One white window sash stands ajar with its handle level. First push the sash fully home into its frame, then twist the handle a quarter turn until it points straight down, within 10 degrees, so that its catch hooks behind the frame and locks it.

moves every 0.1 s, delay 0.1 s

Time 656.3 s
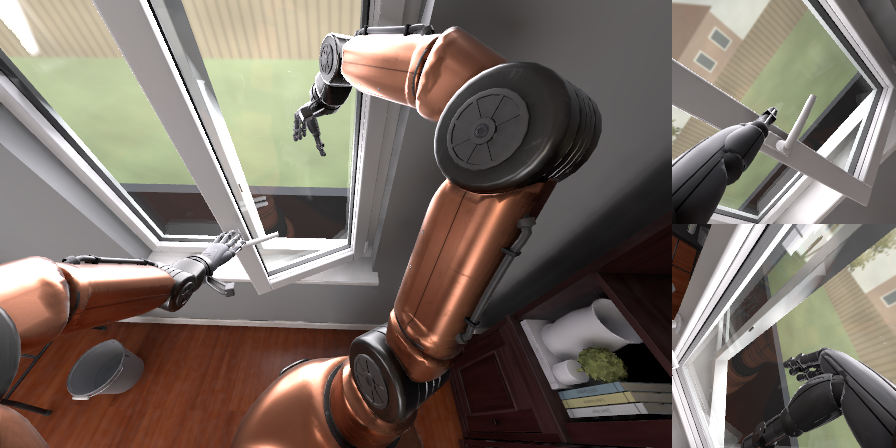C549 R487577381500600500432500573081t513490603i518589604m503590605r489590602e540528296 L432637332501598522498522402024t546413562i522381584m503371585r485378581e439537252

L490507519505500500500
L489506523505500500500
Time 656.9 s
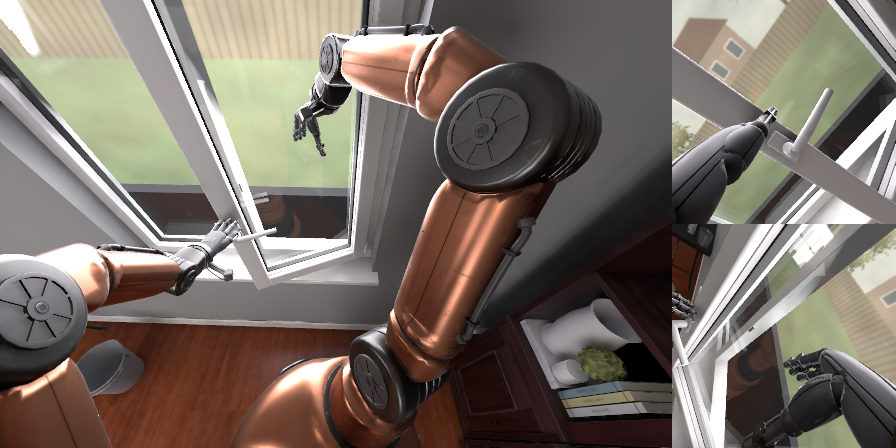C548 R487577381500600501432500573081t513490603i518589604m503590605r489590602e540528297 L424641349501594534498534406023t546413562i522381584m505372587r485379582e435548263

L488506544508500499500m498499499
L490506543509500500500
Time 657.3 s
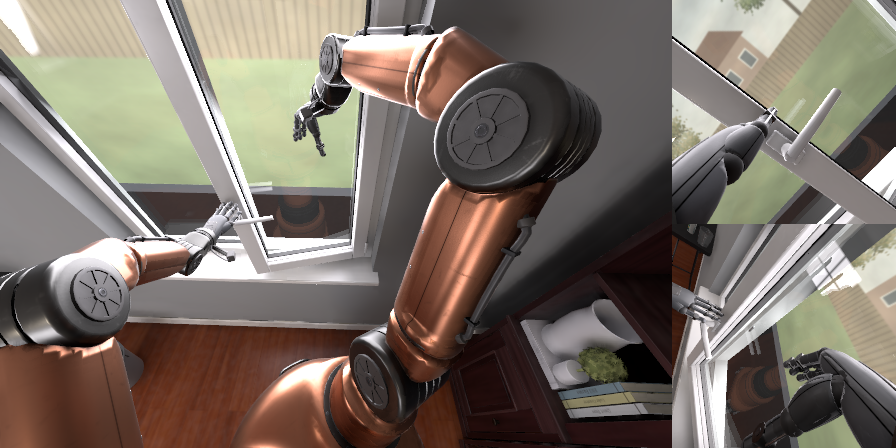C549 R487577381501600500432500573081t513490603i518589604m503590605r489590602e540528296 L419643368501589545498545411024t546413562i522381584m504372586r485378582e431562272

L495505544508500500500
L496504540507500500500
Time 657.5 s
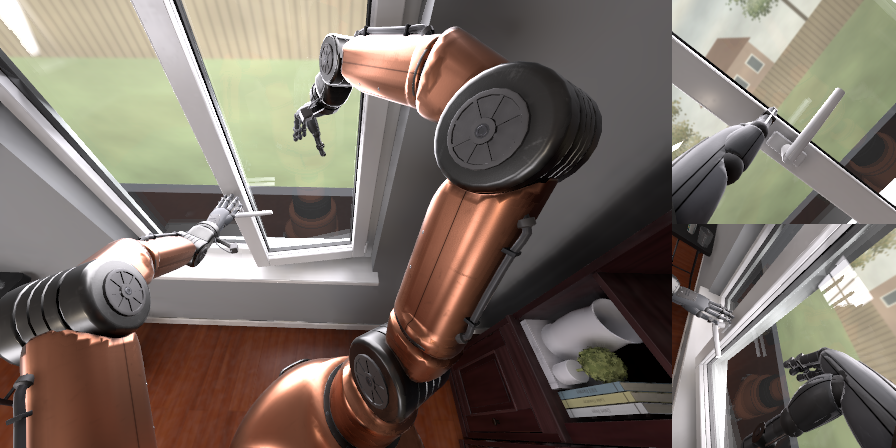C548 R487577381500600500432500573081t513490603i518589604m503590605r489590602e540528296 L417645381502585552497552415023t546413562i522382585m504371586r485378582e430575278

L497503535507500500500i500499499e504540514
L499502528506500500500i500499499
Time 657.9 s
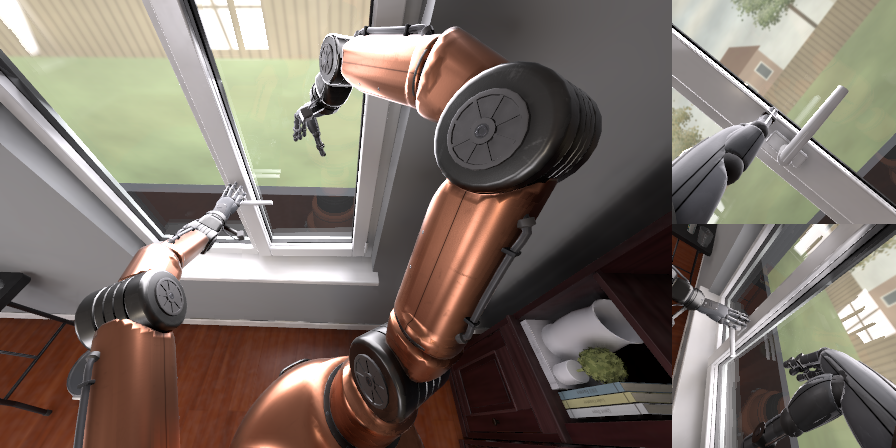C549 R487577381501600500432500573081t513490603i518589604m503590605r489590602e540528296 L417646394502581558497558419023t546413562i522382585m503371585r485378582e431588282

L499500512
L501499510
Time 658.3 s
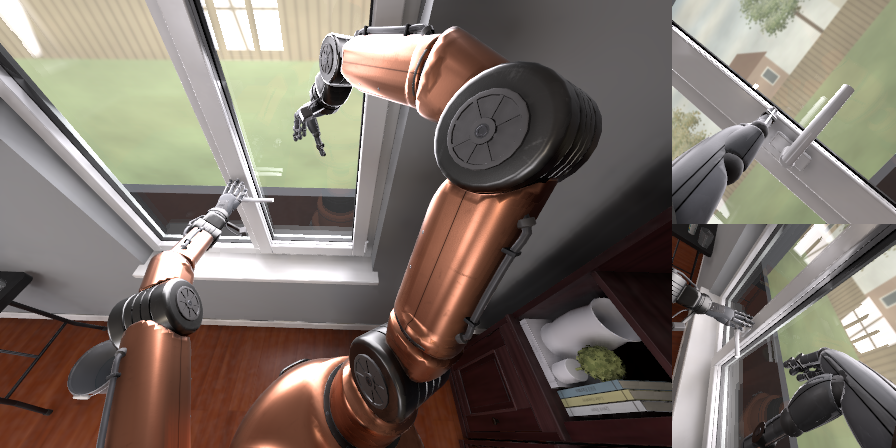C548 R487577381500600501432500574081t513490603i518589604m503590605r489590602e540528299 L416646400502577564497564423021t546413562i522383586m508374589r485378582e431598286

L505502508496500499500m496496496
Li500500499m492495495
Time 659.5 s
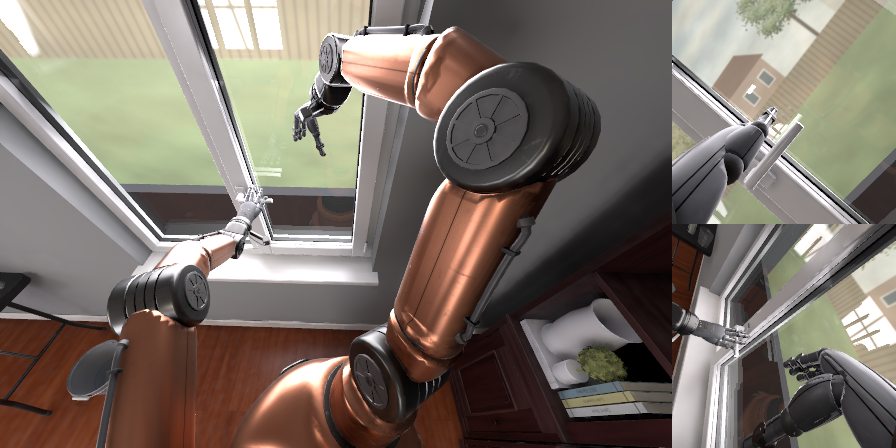C548 R487577381500600501432500573081t513490603i518589604m503590605r489590602e540528297 L435651393502578562498562422024t546413562i522382584m500370583r485378582e440585286

R500500502 L501521502500501505500m501501501
L496521501500502510500i500498497
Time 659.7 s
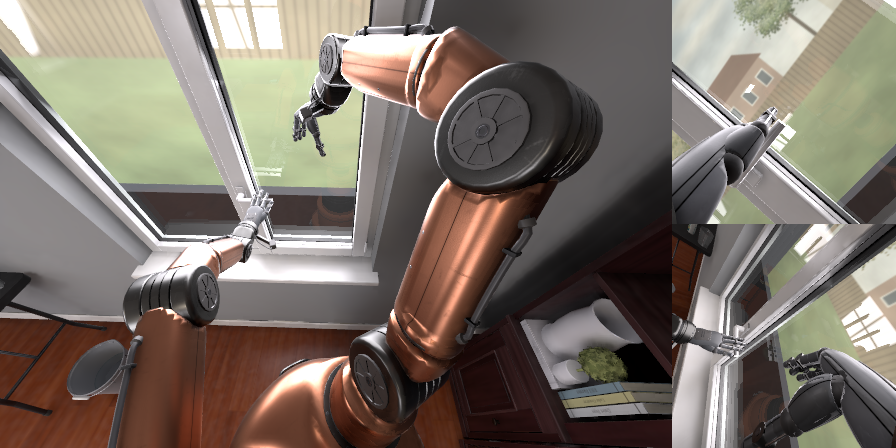C549 R487577381500600500432500573081t513490603i518589604m503590605r489590602e540528296 L438656393502579562497562422024t546413562i522382584m503371585r485378582e443588286

L492525500499502514500i500503503
L489530501497502517500i501503504r501503503
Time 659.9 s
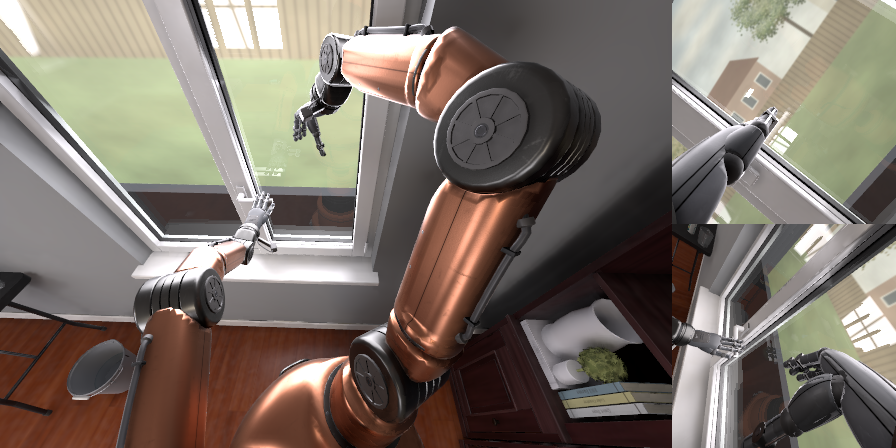C548 R487577381501600500432500573081t513490603i518589604m503590605r489590602e540528297 L437659394497577564492563423026t546413562i522376578m504371585r485377581e443592287

L486532501496502518500i502506507r501503503
L484534500494502519500i503507510m501500501r501503503
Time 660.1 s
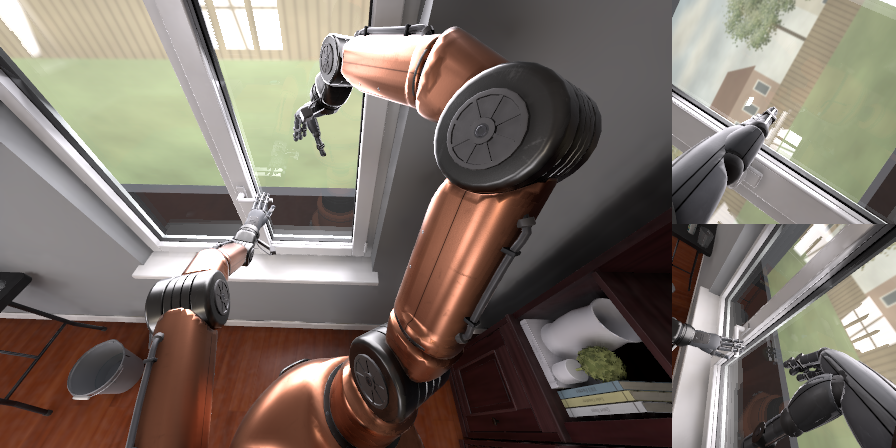C548 R487577381500600501432500574081t513490603i518589604m503590605r489590602e540528298 L434660396487574566481564425030t546413562i520372570m503369582r484376580e445596289

L482535499493501520500i503508511m501504505r502502502
L480533499492501520500i503512516r502502503
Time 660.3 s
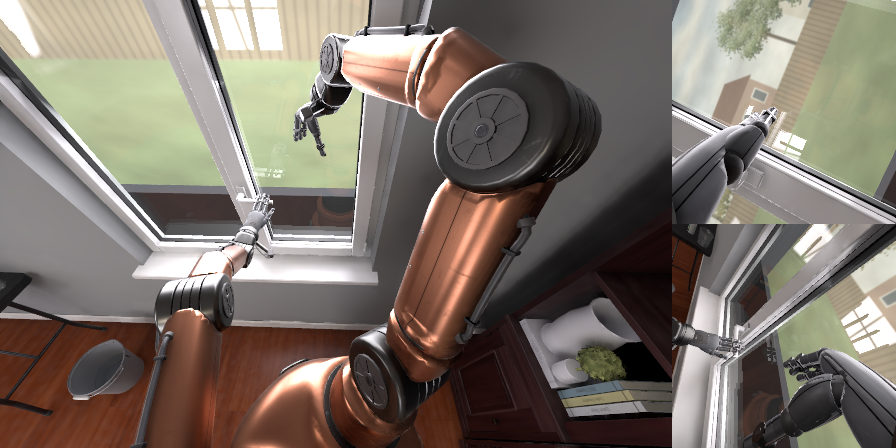C548 R487577381500600501432500574081t513490603i518589604m503590605r489590602e539528298 L431663396479571567471561426031t546413562i520371568m503367580r484377580e446599289

L478531499492501520500i504511515m501506508r502502502
L476529499492500520500i504515519r501503503
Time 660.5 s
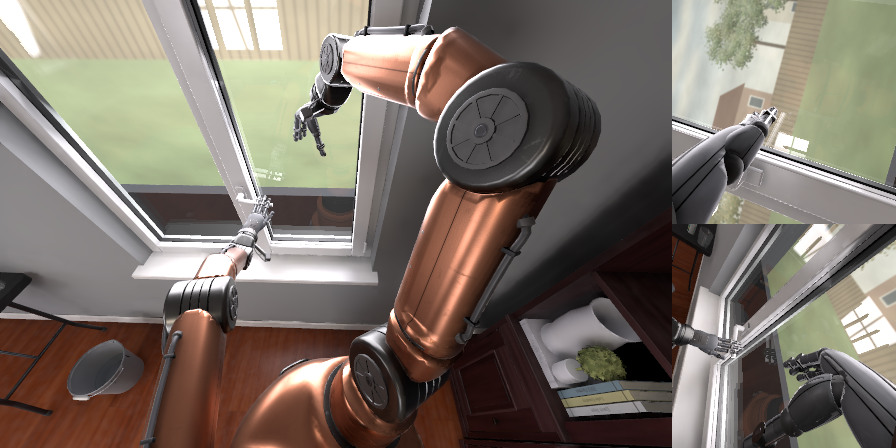C548 R487577381500600501432500573081t513490603i518589604m503590605r489590602e539528298 L429664396472568567464558427031t546413562i520371568m503368581r485376579e446601289

L474528499491499520500i504514517m502506508r501504504
L472526499491499521500i504518520m502506507
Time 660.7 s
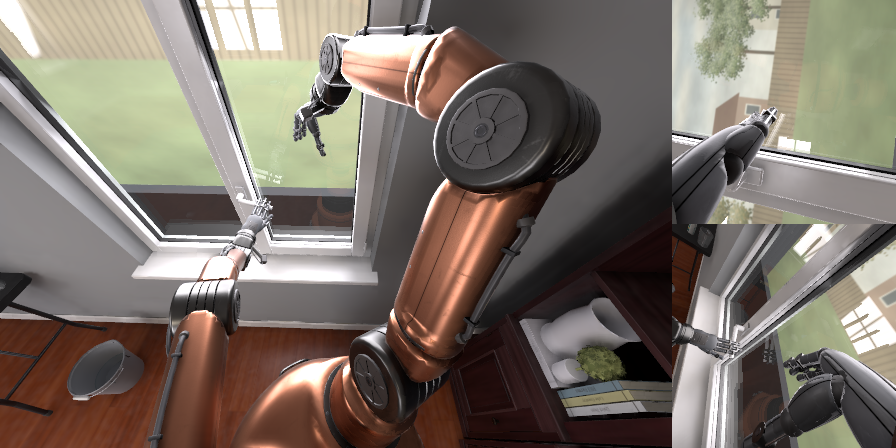C548 R487577381500600501432500573081t513490603i518589604m503590605r489590602e539528298 L425666396464564568455552427031t546413562i521371569m503367581r485377580e446603290

L470524499492499521500i505516517m501507509r501503503
R496502504 L469523498492498520500
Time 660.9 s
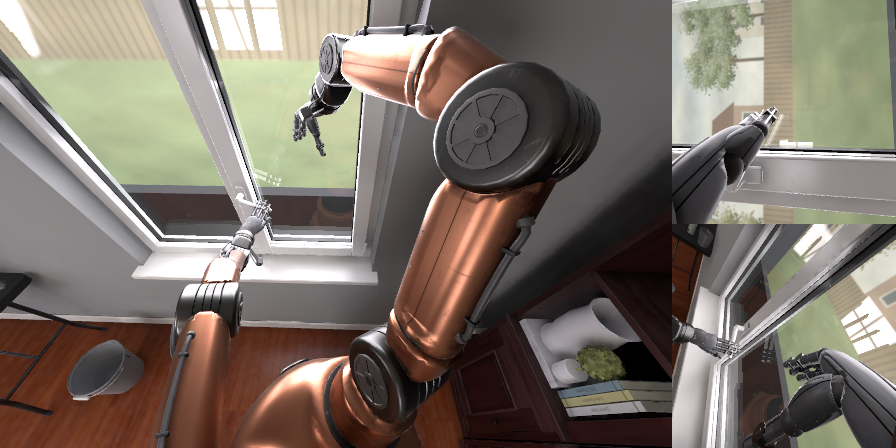C548 R486577381500600501432500573081t513490603i518589604m503590605r489590602e539528298 L421667396455558568445543428030t546413562i521374572m504367581r486378581e447607290

L468522497491497520500i506516517
L466519498491497521500i505517517m501509511
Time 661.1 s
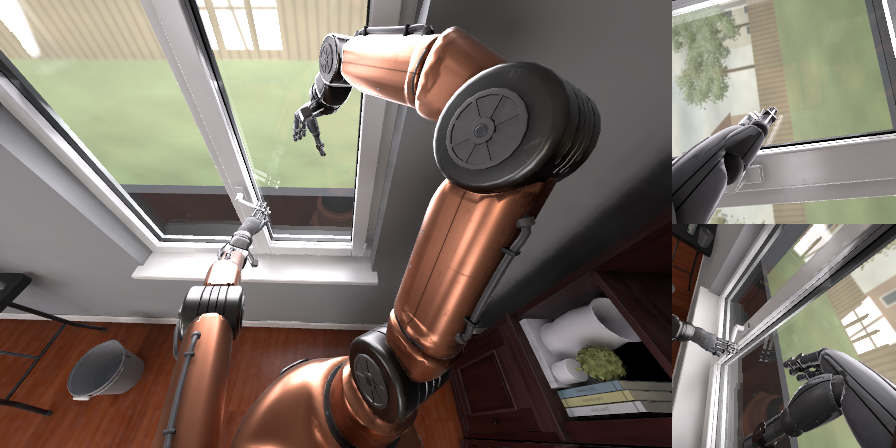C548 R486577381500600501432500573081t513490603i518589604m503590605r489590602e539528297 L419668396450553568441536428030t546413562i521375573m504366579r486379582e447608289

L464517498492497521500i505517518m501510512r500501502
L463516497492496520500i505518518m501511512
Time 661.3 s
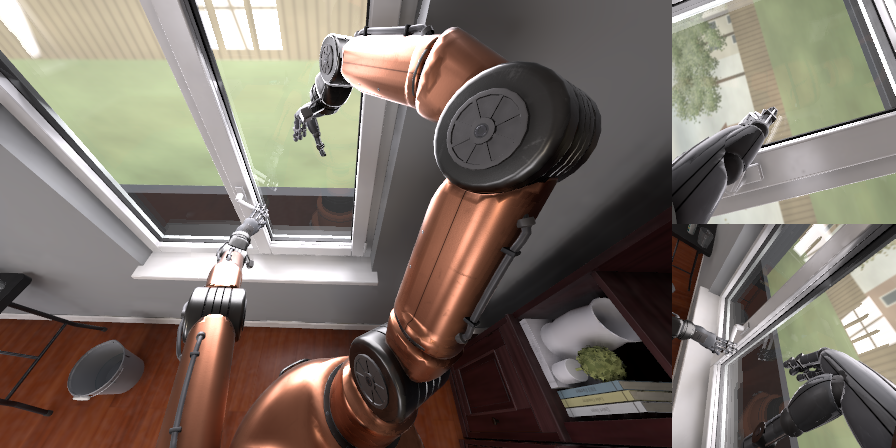C548 R487577381500600501432500573081t513490603i518589604m503590605r489590602e538528297 L414668397442545568435524428029t546413562i522376574m504367581r486380582e446611289

L461514497493495520500i505518519m500511512r499501503
L459511497493495521500i504519519m500511512
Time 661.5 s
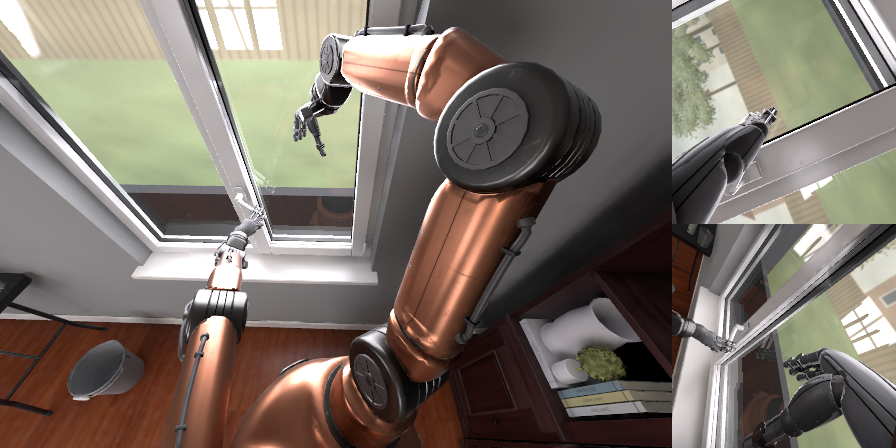C548 R487577381500600501432500573081t513490603i518589604m503590605r489590602e538528297 L411668396437538568432513428027t546413562i523376575m505369583r486378581e446613288

L458508497493495521500r499502503
L458505497494494520500i503519518m499510510r500502503
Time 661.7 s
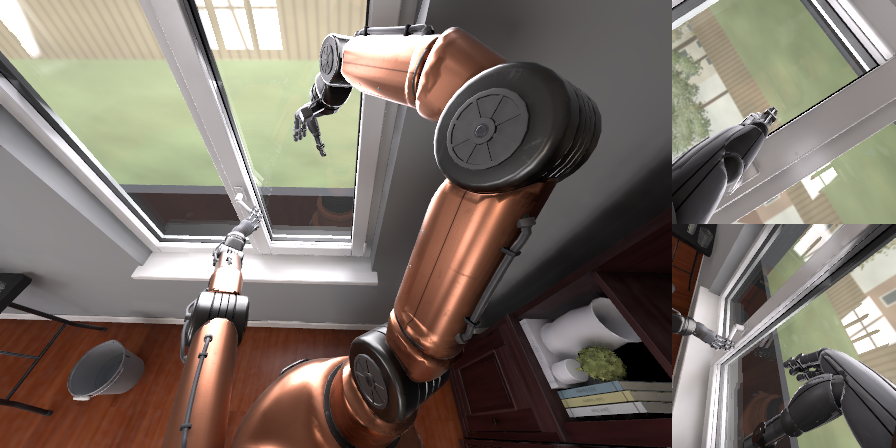C548 R486577381500600501432500573081t513490603i518589604m503590605r489590602e538528297 L408668396433531567430505429026t546413562i523377577m505371585r485377580e446614288

L458502497495494520500i503519517r500503504
L458499497495493519500i503519517
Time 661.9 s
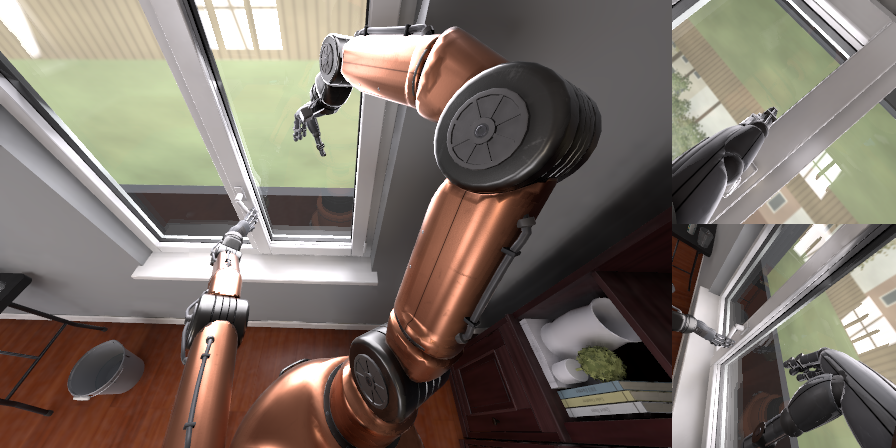C548 R486577381500600501432500573081t513490603i518589604m503590605r489590602e538528297 L404667397430523567430494429025t546413562i524378579m505372586r485377580e445616287

L462498496495493516500i502520517
L467498496496493512500i502520517m498508508
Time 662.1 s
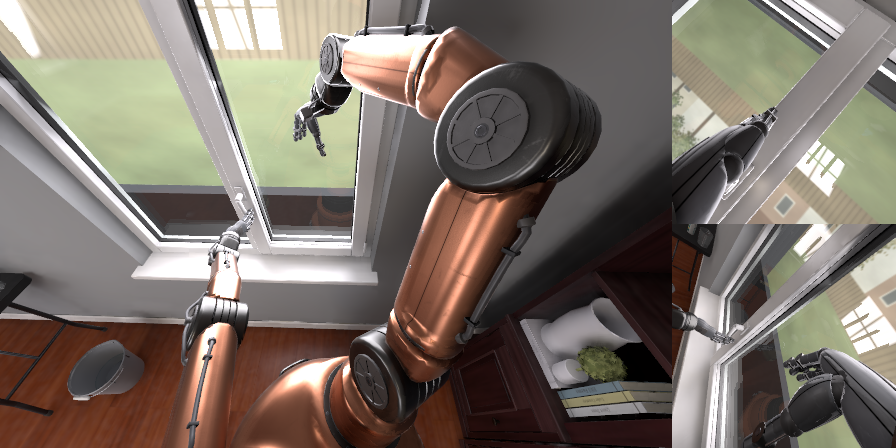C548 R487577381500600500432500573081t513490603i518589604m503590605r489590602e538528297 L400665397427512567432481429024t546413562i524380581m505374588r485376580e443619287

L470500496497493508500i502520517m499506506r500504504
Li502520517m499506506r500504505
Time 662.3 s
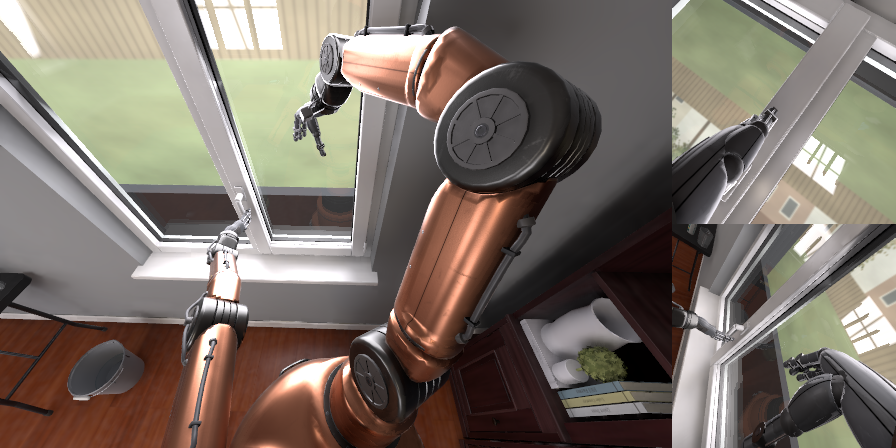C548 R487577381500600500432500573081t513490603i518589604m503590605r489590602e538528297 L399664397426509567433477430023t546413562i523380581m504374588r485376580e443619286

Li502520518m499506506r500503503
Li502520518m499505506r500503502
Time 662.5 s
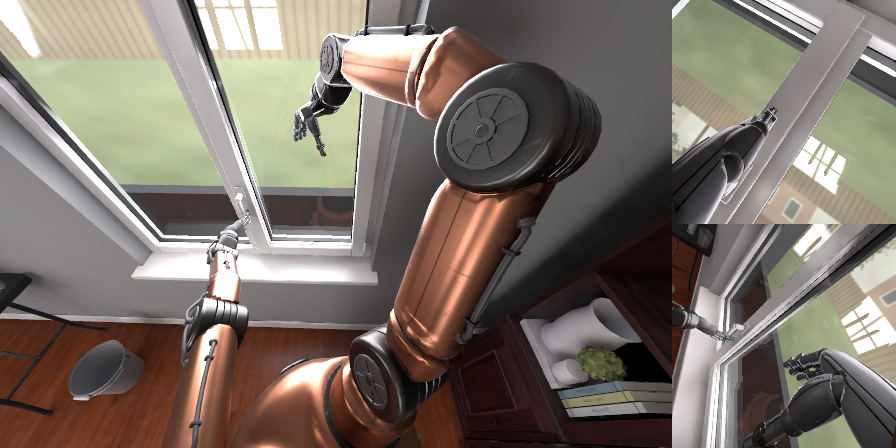C548 R487577381500600500432500573081t513490603i518589604m503590605r489590602e538528297 L398664397426508567433475430024t546413562i523379580m503373588r485378582e443619286

L474502495m500505505r501507506
L482502494m500505505r502508507
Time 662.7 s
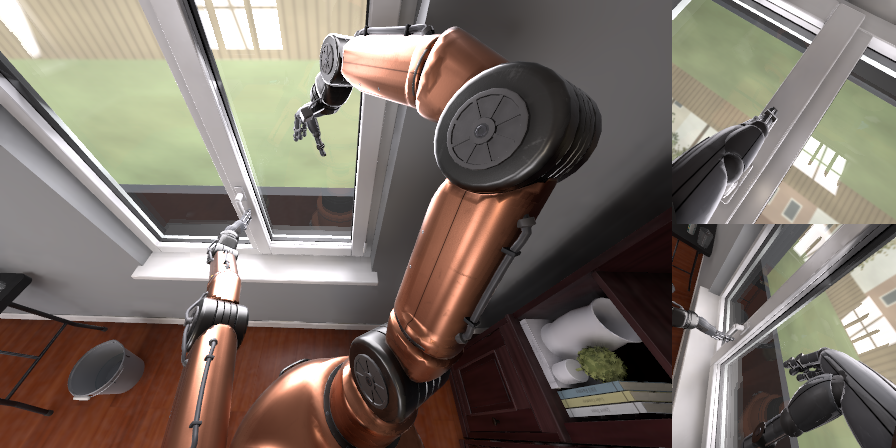C548 R487577381500600501432500573081t513490603i518589604m503590605r489590602e538528297 L399664397427508568433475430024t546413562i523379581m503373588r484378581e444619287

L494502493i502521517r502504503
L507502487i502521517m500503503r502502500e537485507
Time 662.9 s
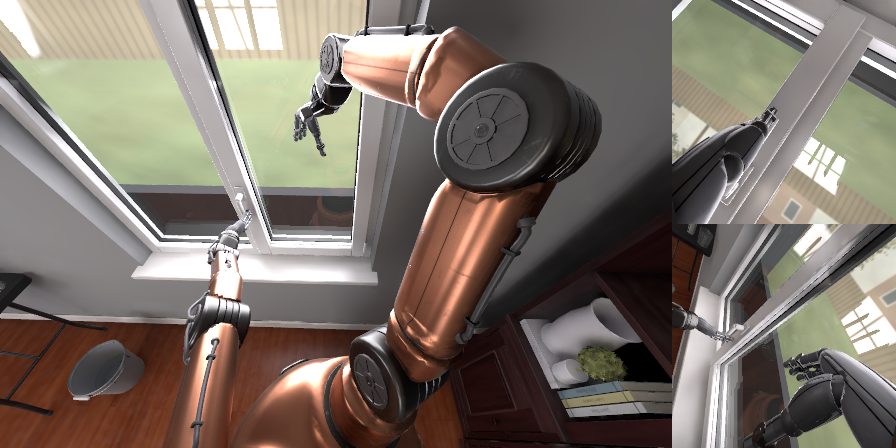C548 R487577381500600500432500573081t513490603i518589604m503590605r489590602e538528297 L400664396426508567434474430022t546413562i523380583m503376591r484380584e445617287

L518502478i502518513m501497497
R499499497 L518500466m501495494r500497496
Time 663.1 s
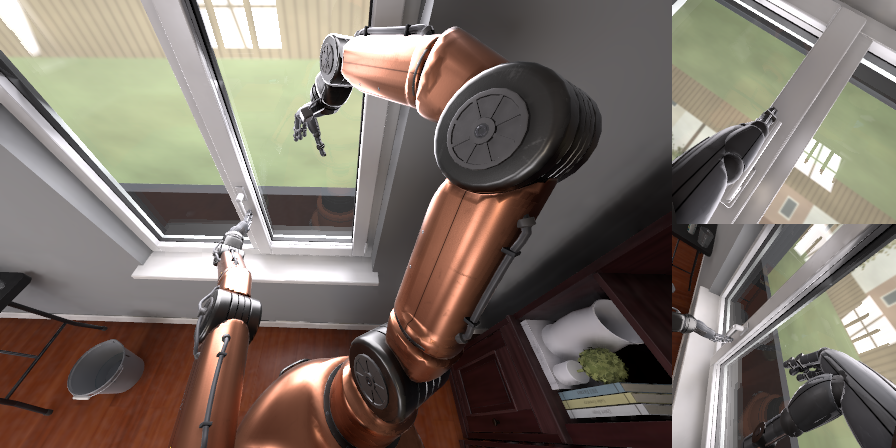C549 R487578381500600500432500573081t513490603i518589604m503590605r489590602e540528296 L404665394424509565436474428018t546413562i522387589m503378593r486383587e454614288

R502498497 L513498457i502508504m501494494r499496496
L508498455i499489492m500496496r499498498
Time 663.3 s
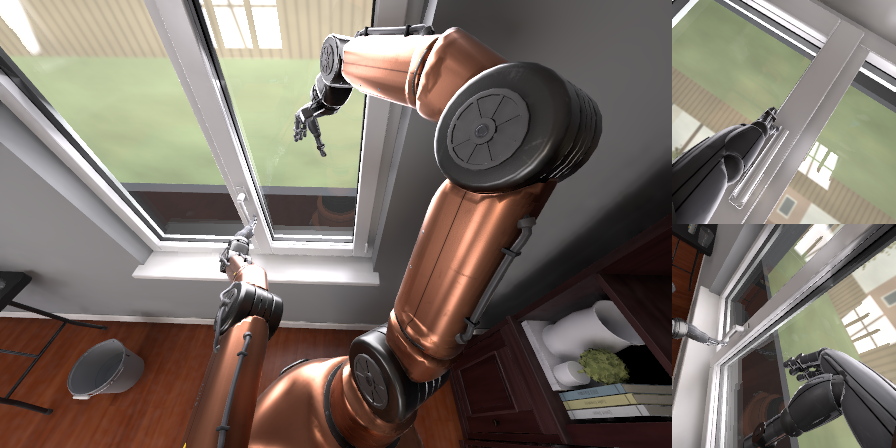C549 R487578381501600500432500574081t513490603i518589604m503590605r489590602e540528296 L409665385423508563437473427013t547413562i524400598m504374589r486381584e469606289

L502500457i498483488m500498498r499498499
L499500465i498486489
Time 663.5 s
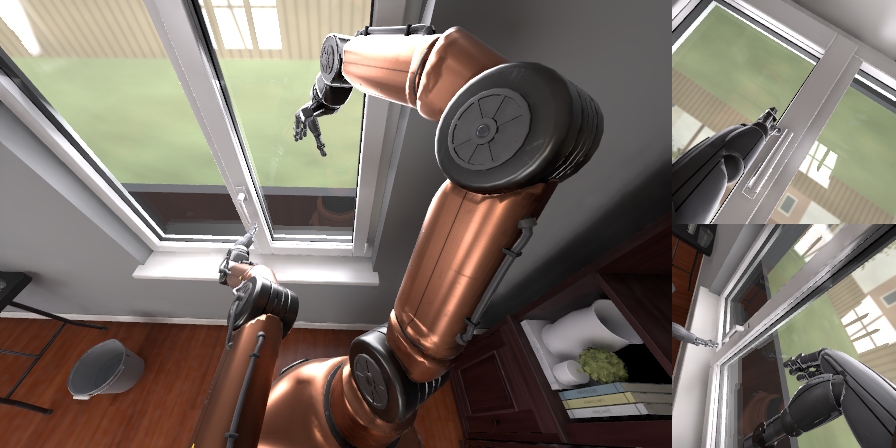C548 R487577381500600500432500574081t513490603i518589604m503590605r489590602e540528296 L410665378423508563438473427016t547413562i524397596m504372587r485380583e472604289

L498500474i499492493
R499500499 L499500486r500500499
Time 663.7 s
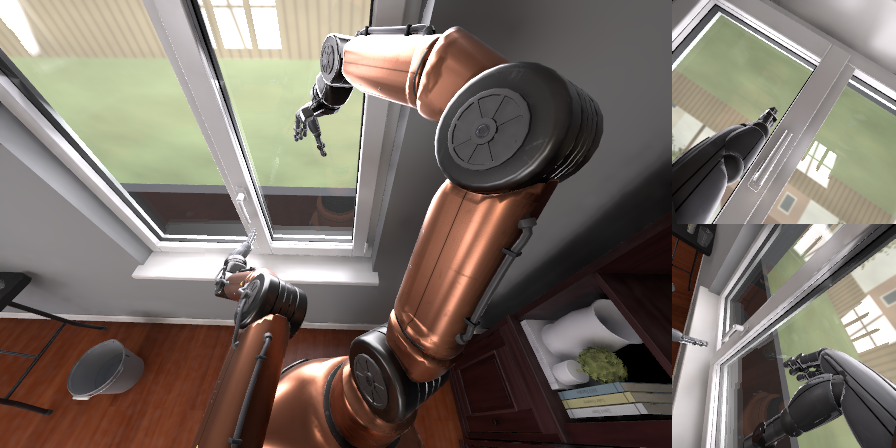C549 R487577381500600500432500574081t513490603i518589604m503590605r489590602e540528296 L410665370422508563438473426022t547413562i523385588m504371586r485378582e475601288

R500500499 L499499495i500496495r500499498
Li500499498
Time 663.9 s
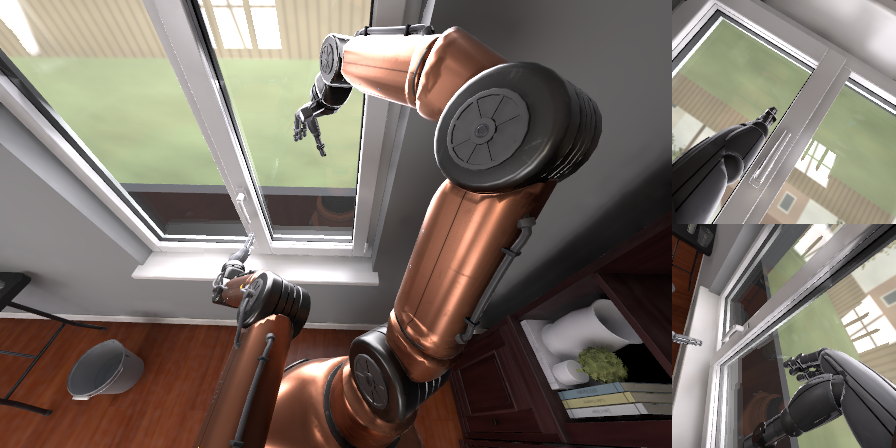C549 R487577381501600500432500574081t513490603i518589604m503590605r489590602e540528296 L410665366422508562438473426024t546413562i523381584m504371586r485379583e476600288

Lr500499499
L500500500i500501500r500498498
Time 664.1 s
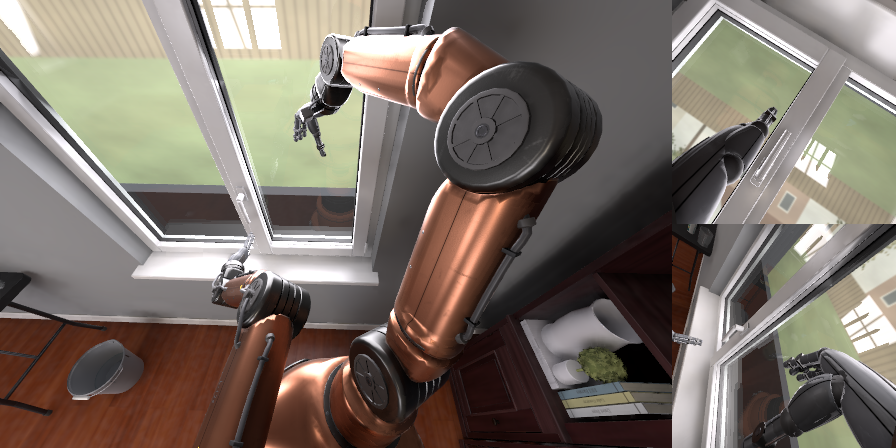C549 R487577381500600500432500574081t513490603i518589604m503590605r489590602e540528296 L410665366422508562438473426024t546413562i522382584m504371586r485379583e476600288

Li500497496r500499498
Lr500498498
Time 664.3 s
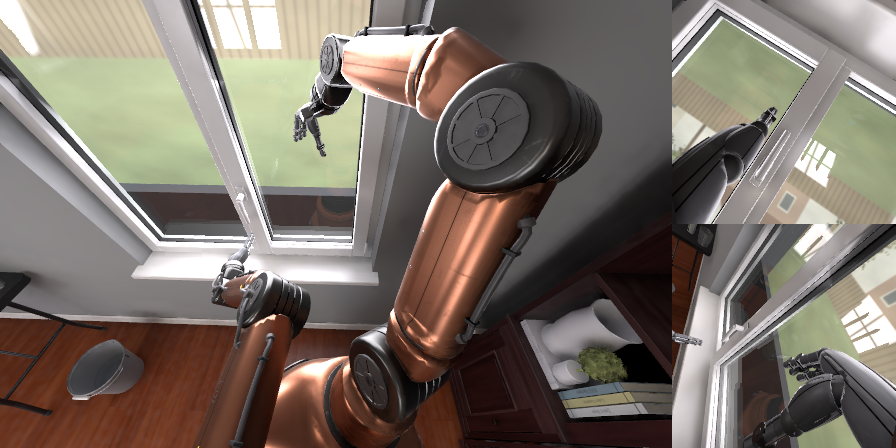C549 R487578381500600500432500574081t513490603i518589604m503590605r489590602e540528296 L410665366422508562438473426023t546413562i522383586m504371586r485379583e476600288

hold
Lr500499498
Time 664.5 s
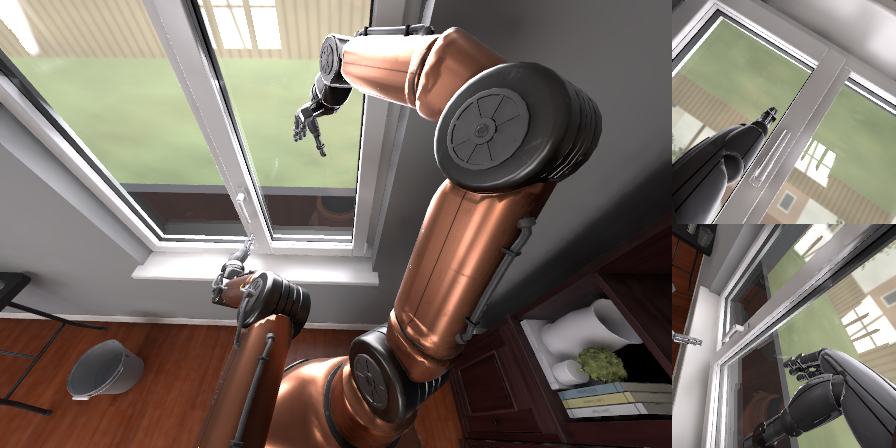C549 R487578381500600500432500573081t513490603i518589604m503590605r489590602e540528296 L410665366422508562438473426023t546413562i522382585m504371586r485379583e476600288

Lr500499498
hold
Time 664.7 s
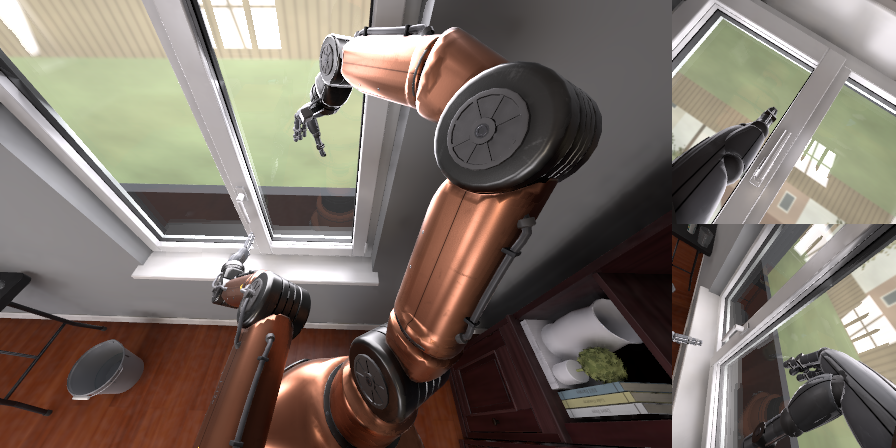C549 R487578381500600500432500573081t513490603i518589604m503590605r489590602e540528296 L410665366422508562438473426023t546413562i522382584m504371586r485378582e476600288

Li500501500r500498498
Li500498497
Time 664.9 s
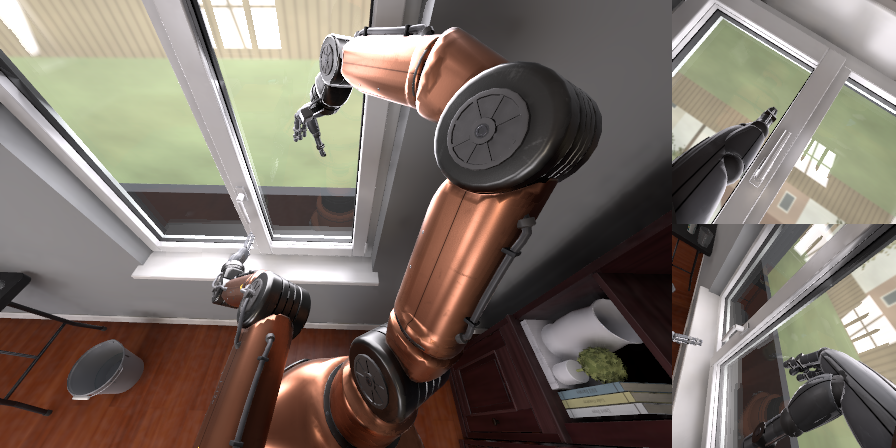C549 R487578381500600500432500573081t513490603i518589604m503590605r489590602e540528296 L410665366422508562438473426023t546413562i522382584m504371586r485379584e476600288

hold
Lr500498498
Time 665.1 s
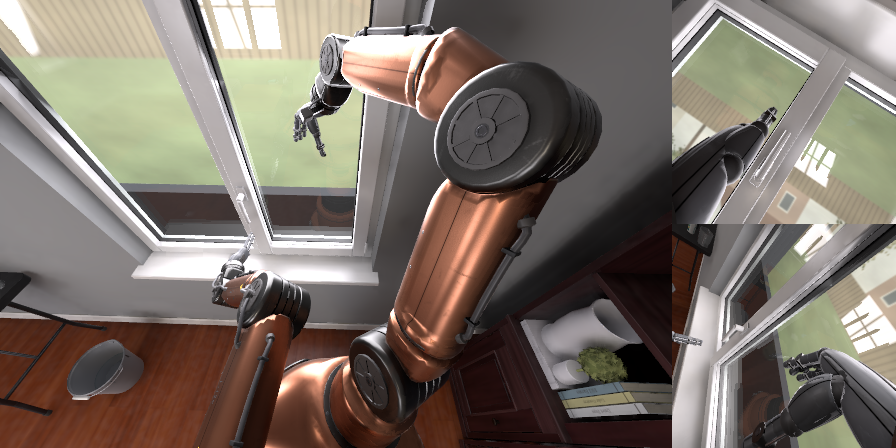C549 R487578381500600500432500573081t513490603i518589604m503590605r489590602e540528296 L410665366422508562438473426023t546413562i522383586m504371586r485378582e476600288

hold
hold
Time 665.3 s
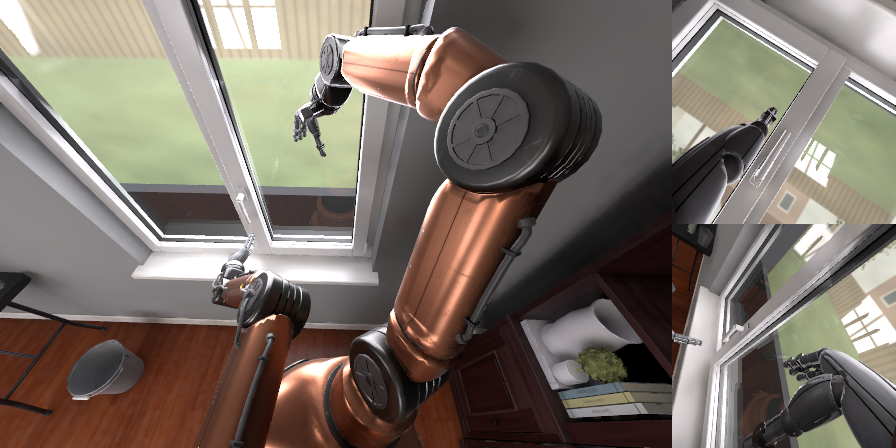C549 R487578381500600500432500573081t513490603i518589604m503590605r489590602e540528296 L410665366422508562438473426023t546413562i522382585m504371586r485377581e476600288

hold
hold
hold
hold
hold
hold
Li500501500
Li500498497
hold
hold
hold
hold
hold
hold
hold
hold
hold
hold
hold
hold
hold
hold
Li500501500
Li501498497
hold
hold
Li500497496
hold
hold
hold
hold
hold
hold
hold
hold
hold
hold
Li500501500
Li500498497
hold
hold
hold
hold
hold
hold
hold
hold
hold
hold
hold
hold
hold
hold
Li500501500
Li501498497
hold
hold
Li500497496
hold
hold
hold
hold
hold
hold
hold
hold
hold
hold
Li500501500
Li500498497
hold
hold
hold
hold
hold
hold
hold
hold
hold
hold
hold
hold
hold
hold
Li500501500
Li501498497
hold
hold
Li500497496
hold
hold
hold
hold
hold
hold
hold
hold
hold
Li500501500
Li500498497
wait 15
Li500501500
Li500498497
hold
Li501496495
hold
hold
hold
Li500501500
Li500498497
hold
hold
hold
hold
hold
hold
hold
hold
hold
hold
Li500501500
Li500498497
done
